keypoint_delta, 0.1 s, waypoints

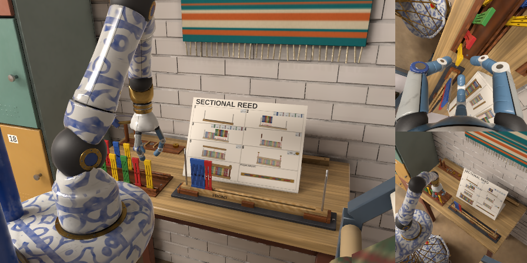R -186 513 1027, -1 100 0, 37 0 93, 41, tips 0 -29 147, 25 14 147, -25 15 146. Base. Camera 664, -1 39 92, 100 3 0

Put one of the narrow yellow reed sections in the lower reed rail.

R501510500502501508496501493t500505500i496498500m502499500
